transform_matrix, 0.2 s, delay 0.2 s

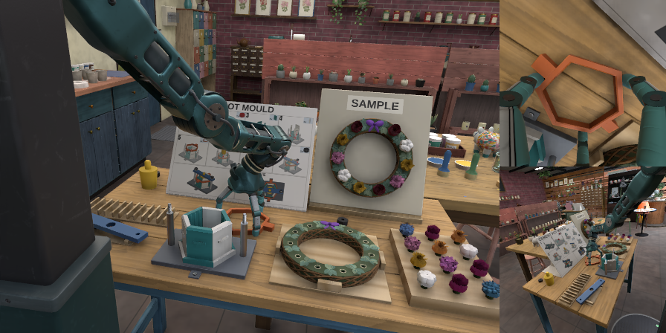R 459 -211 16, -1 0 -100, 3 -100 0, 130, tips 0 -75 153, 63 36 152, -62 36 152. Base. Camera -412 -325 520, 92 11 -37, 14 -99 4
matrix: 1.000 0.025 -0.005 0.459 0.025 -1.000 0.001 -0.211 -0.005 -0.001 -1.000 0.016; gripper: 0.130; thumb: 0.000 -0.075 0.153; index: 0.063 0.036 0.152; middle: -0.062 0.036 0.152
base: 0.000 0.000 0.000

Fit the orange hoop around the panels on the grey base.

matrix: 1.000 0.025 -0.006 0.459 0.025 -1.000 0.001 -0.211 -0.005 -0.001 -1.000 0.021; gripper: 0.111; thumb: 0.000 -0.064 0.155; index: 0.048 0.027 0.154; middle: -0.047 0.027 0.154
